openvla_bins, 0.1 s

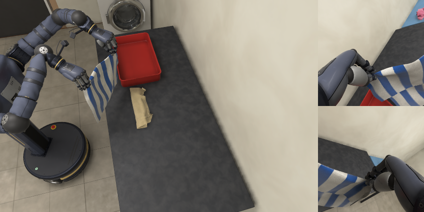R -342 -104 1035, 29 62 73, 87 15 -47, 0, tips 15 40 125, 22 50 126, 3 48 125, -12 47 122, -27 49 110. L -251 -282 1150, 29 62 73, -87 -15 47, 0, tips 14 -38 125, 21 -50 125, 4 -52 125, -12 -47 122, -27 -49 110. Base. Camera 2082, 1 -54 -84

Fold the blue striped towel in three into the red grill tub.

128 128 128 128 128 128 0 128 128 128 128 128 128 128 128 128 128 128 128 128 128 128 128 128 128 128 128 128 0 128 128 128 128 128 128 128 128 128 128 128 128 128 128 128 135 128 132
